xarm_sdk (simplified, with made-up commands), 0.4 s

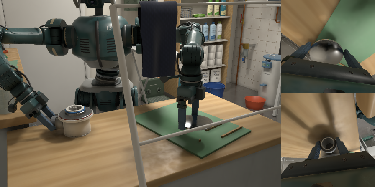R 516 -126 35, -2 59 -81, -100 -4 0, 50. L 606 344 82, 2 -1 -100, -86 52 -2, 107. Base. Camera 1381 179 444, -94 1 -33, 2 100 -2
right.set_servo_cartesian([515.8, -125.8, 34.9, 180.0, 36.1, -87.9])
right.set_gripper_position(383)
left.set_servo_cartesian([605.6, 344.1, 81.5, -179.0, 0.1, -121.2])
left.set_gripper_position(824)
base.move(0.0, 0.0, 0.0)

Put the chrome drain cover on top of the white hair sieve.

right.set_servo_cartesian([515.9, -125.6, 34.9, 179.9, 35.9, -87.9])
right.set_gripper_position(307)
left.set_servo_cartesian([583.5, 262.1, 119.4, -179.5, -0.2, -121.3])
left.set_gripper_position(772)
base.move(-0.1, 0.0, 0.0)
